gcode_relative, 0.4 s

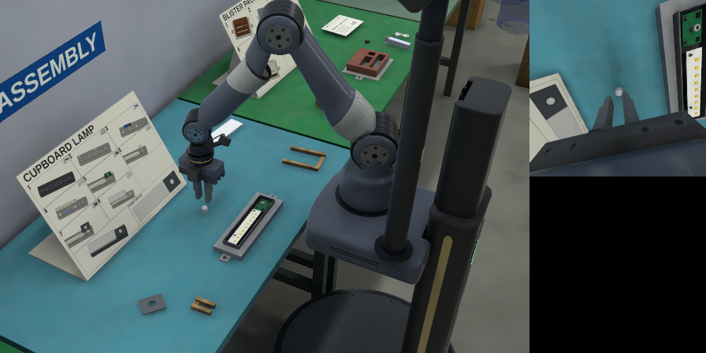R 460 150 55, 0 0 -100, -100 1 0, 19. Base. Camera -289 1272 1204, 35 -69 -63, -89 -45 0

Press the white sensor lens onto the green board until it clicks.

G91 G1 X-1.8 Y1.6 Z-24.3 A-0.1 B0.1 C0.0 S31.9
